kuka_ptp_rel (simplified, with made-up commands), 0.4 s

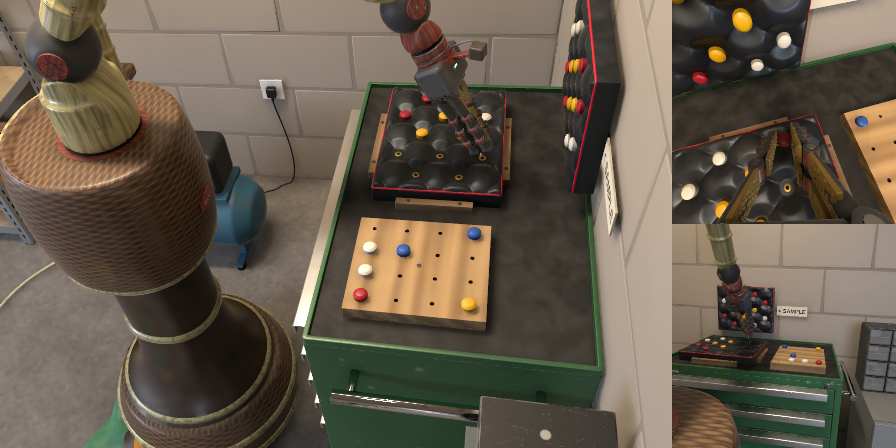R joints -7 32 12 96 -39 16 -125, 770 38 74, 48 -12 -87, -23 -97 1, 22. Torso joints 334. Camera 770 -910 899, -20 64 -74, 98 18 -11

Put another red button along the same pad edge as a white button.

PTP_REL {A1 -0.84, A2 0.68, A3 -0.41, A4 -0.21, A5 1.35, A6 -0.75, A7 -2.46}
GRIP(0.0)
